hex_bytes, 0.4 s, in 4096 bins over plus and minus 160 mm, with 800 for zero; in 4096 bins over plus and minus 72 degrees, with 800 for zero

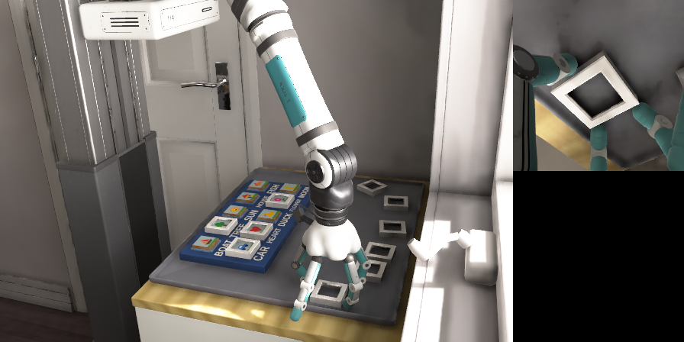R 108 589 843, 0 100 0, 93 0 -38, 71, tips 0 -44 147, 112 -37 130, 26 36 147, -25 36 147, -110 -36 132. Camera 612, -2 37 93, 100 6 0

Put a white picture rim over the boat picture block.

8037FB8058008008009D08008438008008008007DE7C18018267BE801811805812
